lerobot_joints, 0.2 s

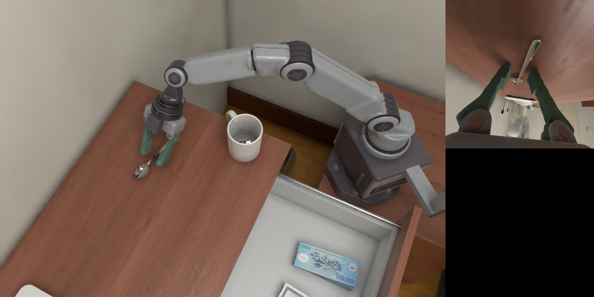R joints 19 45 60 32 58 113, 590 -103 879, 46 31 -83, -56 83 0, 33. Camera 556 379 1768, -12 -44 -89, -95 32 -3
{"j1.pos": 19.1, "j2.pos": 44.6, "j3.pos": 60.0, "j4.pos": 31.7, "j5.pos": 57.8, "j6.pos": 113.4, "grip.pos": 33}

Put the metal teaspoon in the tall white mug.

{"j1.pos": 19.0, "j2.pos": 45.1, "j3.pos": 59.6, "j4.pos": 31.3, "j5.pos": 58.1, "j6.pos": 113.8, "grip.pos": 0}
